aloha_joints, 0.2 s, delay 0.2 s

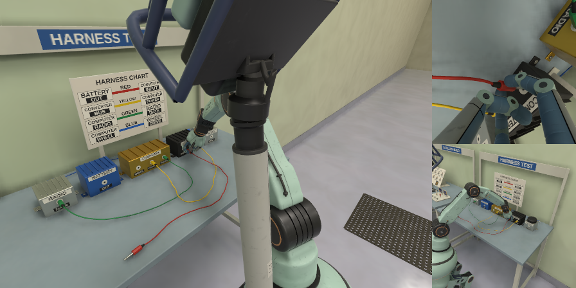R joints 21 29 87 30 30 -45, 612 -193 48, 48 2 -88, 88 4 48, 19, tips 0 28 102, 12 2 142, -12 1 142. Torso joints 177. Base. Camera -201 460 638, 61 -64 -46, -71 -70 2
[0.374, 0.498, 1.526, 0.515, 0.527, -0.789, 0.14, 0.000, 0.028, 0.102, 0.012, 0.002, 0.142, -0.012, 0.001, 0.142, 0.177, 0.000, 0.000, 0.000]

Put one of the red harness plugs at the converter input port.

[0.361, 0.542, 1.441, 0.473, 0.557, -0.733, 0.03, 0.000, 0.028, 0.102, -0.009, 0.001, 0.129, 0.008, -0.001, 0.129, 0.177, 0.000, 0.000, 0.000]
